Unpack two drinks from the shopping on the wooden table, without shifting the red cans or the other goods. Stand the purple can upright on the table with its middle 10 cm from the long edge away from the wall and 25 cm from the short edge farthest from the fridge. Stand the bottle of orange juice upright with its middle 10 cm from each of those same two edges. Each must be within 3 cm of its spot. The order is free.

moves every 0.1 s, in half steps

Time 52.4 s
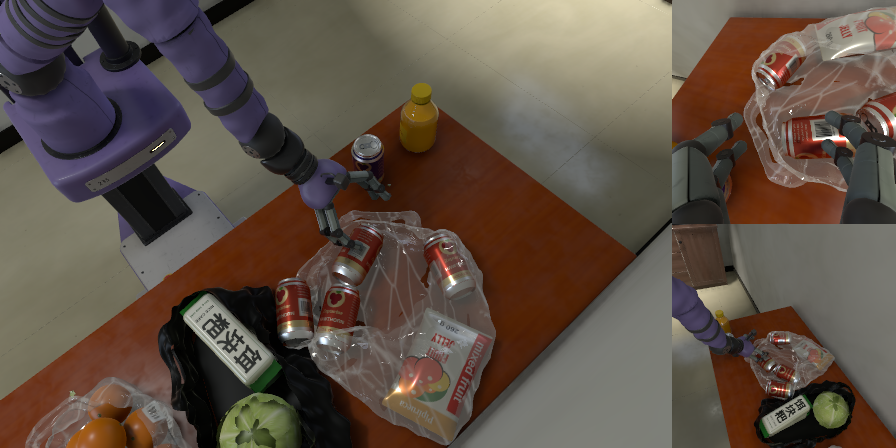C561 R492701359563574476450515415092t519446646i518554647m482553646r482446647e420578382

R510500493
R505496497
R502490499m500502500
R500482500
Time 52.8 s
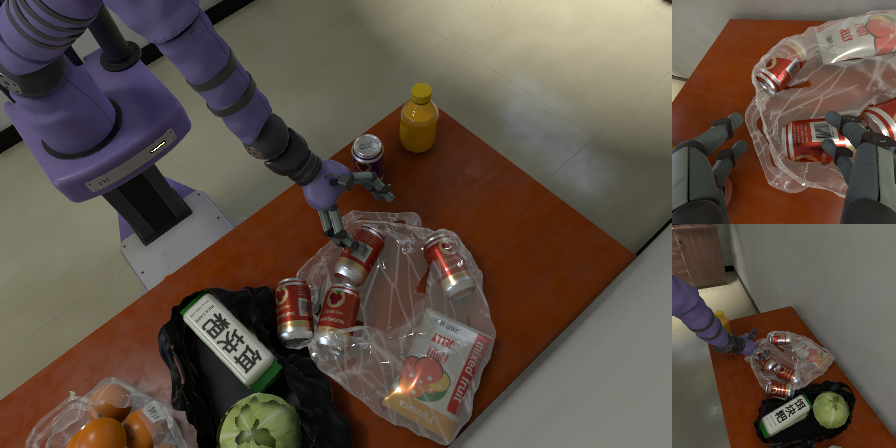C561 R494700358563574476450515415092t519446646i518554647m482554647r482446647e419578382

R498474501m500501500
R498470501m500499500
R498480501m500499500
hold
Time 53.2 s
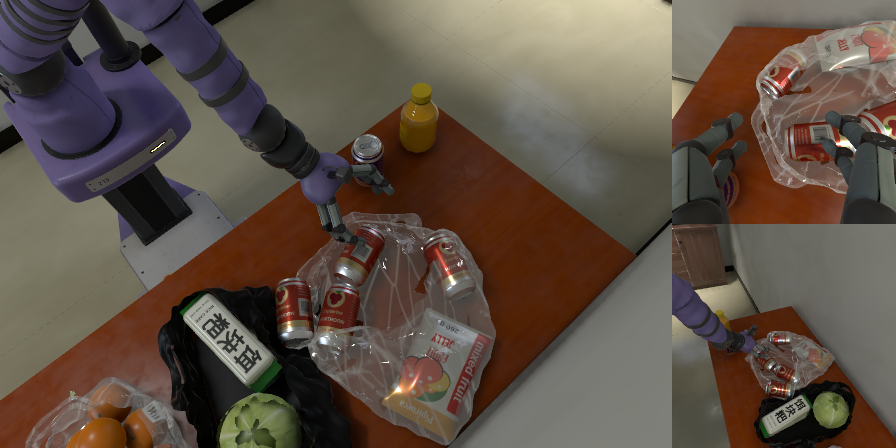C561 R494694358564573477450516415092t519446646i518554647m482555647r482446647e416574382

R500500500
hold
R496498498t500497500i500503500m500503500r500497500
R483494485498498501500t500491500i500508500m500508500r500491500
